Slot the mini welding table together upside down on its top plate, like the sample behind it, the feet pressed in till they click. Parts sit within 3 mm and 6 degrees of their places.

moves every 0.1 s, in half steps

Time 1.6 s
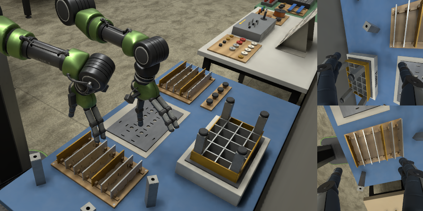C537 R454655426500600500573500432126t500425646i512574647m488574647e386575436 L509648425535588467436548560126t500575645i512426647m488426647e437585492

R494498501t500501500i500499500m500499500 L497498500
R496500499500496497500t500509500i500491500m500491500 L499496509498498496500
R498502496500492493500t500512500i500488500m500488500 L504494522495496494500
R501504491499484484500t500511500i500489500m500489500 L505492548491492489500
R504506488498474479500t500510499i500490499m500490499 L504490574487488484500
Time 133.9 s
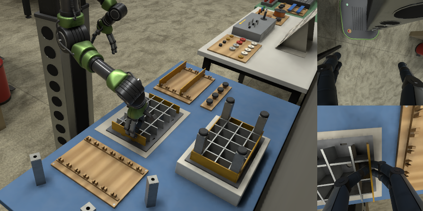C537 R492693462493600494445491417000t500493644i512507646m488507647e429622513 L440685628491599504410490543126t500575645i512426647m488426647e396581642

R497502498490500508500t500523487i500479488m500476487
R496500495489500509500
R497502498494500505500
R500502500500500500500
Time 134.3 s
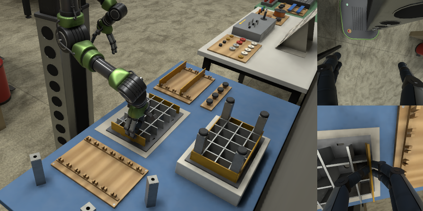C537 R492693462489599490446485417000t500493644i512507646m488507647e428622513 L440686629491599504410490543126t500575645i512426647m488426647e396581642

R502502501505500496500
R500504503
R502504501504500498500
hold
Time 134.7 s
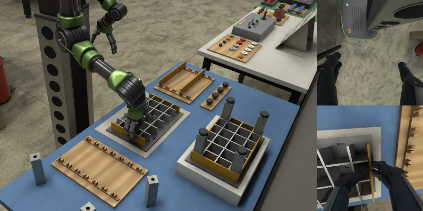C537 R492694462491599492446488417000t500493644i512507646m488507647e428622513 L440685628491599504410490543126t500575645i512426647m488426647e396581642

hold
hold
R502500501t500518491i500483492m500482491
R502502501t500506497i500494497m500493497
Rt500499500i500501500m500501500
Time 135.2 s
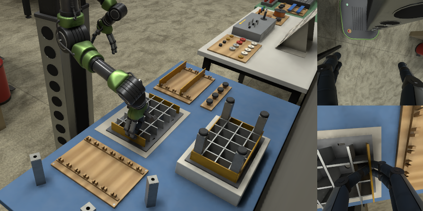C537 R492694462491599492446489417000t500492645i512508646m488508647e429622513 L440685629491599504410490543126t500575645i512426647m488426647e396581642

Rt500498500i500502500m500502500
R500492500t500497500i500503500m500503500
R500480500t500496500i500504500m500504500
R500460500t500494500i500505500m500506499
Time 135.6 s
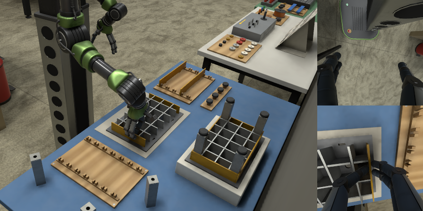C537 R492693462491599492446489417005t500489645i512511646m488511647e429622513 L440686629491599504410490543126t500575645i512426647m488426647e396581642

R499442502
R499428502
R499422502m500501500
R500432500
